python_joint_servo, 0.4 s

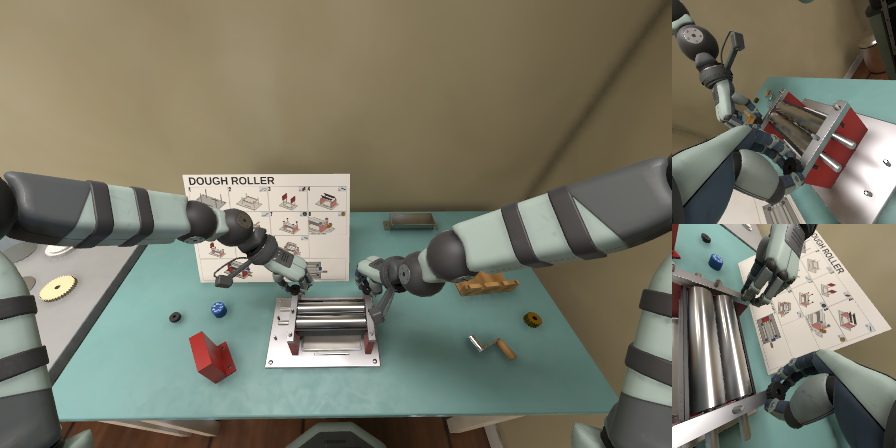R joints 142 19 32 134 19 18 -26, 422 -80 974, 0 -1 -100, 85 53 0, 16, tips 11 25 104, 21 53 105, 5 54 105, -9 36 47. L joints 135 24 23 111 -5 -34 -95, 425 87 975, 1 -1 -100, 17 99 -1, 16, tips 14 -25 104, 20 -54 106, 4 -53 105, -8 -35 47. Torso joints 746. Base. Camera 135 -2 1481, 70 -1 -71, -2 -100 0
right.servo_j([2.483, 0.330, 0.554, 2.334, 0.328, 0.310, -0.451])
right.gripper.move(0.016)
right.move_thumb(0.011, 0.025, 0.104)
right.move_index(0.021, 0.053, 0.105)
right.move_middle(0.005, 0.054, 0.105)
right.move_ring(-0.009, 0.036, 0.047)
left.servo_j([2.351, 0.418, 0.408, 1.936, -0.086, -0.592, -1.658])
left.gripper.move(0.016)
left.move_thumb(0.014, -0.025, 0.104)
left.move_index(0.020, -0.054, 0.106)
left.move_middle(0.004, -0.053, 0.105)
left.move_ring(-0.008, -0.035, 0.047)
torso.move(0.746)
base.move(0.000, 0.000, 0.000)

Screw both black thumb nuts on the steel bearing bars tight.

right.servo_j([2.518, 0.156, 0.608, 2.356, 0.498, 0.363, 0.030])
right.gripper.move(0.001)
right.move_thumb(0.018, 0.054, 0.090)
right.move_index(0.018, 0.037, 0.099)
right.move_middle(0.005, 0.040, 0.098)
right.move_ring(-0.008, 0.036, 0.047)
left.servo_j([2.310, 0.331, 0.399, 1.813, -0.130, -0.804, -1.830])
left.gripper.move(0.001)
left.move_thumb(0.014, -0.054, 0.090)
left.move_index(0.017, -0.036, 0.098)
left.move_middle(0.004, -0.038, 0.098)
left.move_ring(-0.008, -0.036, 0.047)
